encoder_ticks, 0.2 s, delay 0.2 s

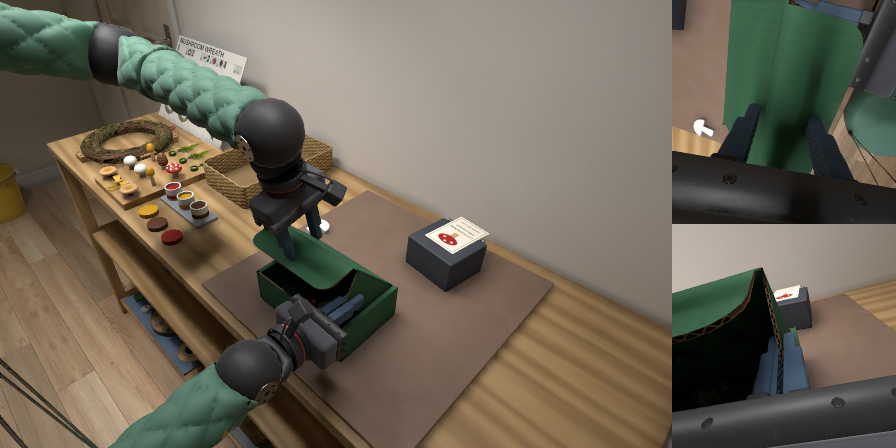R joints -27 5 14 124 14 -12 -1, 563 -416 121, 99 -14 -6, -15 -99 -3, 2. L joints 71 -2 -93 100 59 -92 5, 554 -319 204, 20 -2 -98, -97 12 -20, 47. Torso joints 862. Base. Camera 152 -694 643, 64 49 -59, 60 -80 0
1744,2107,2210,3462,2203,1907,2035,2,2852,2023,992,3186,2714,996,2108,47,862,0,0,2048

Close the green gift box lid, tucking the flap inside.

1745,2104,2211,3463,2202,1900,2035,0,2840,2023,981,3172,2698,1011,2103,47,862,0,0,2048
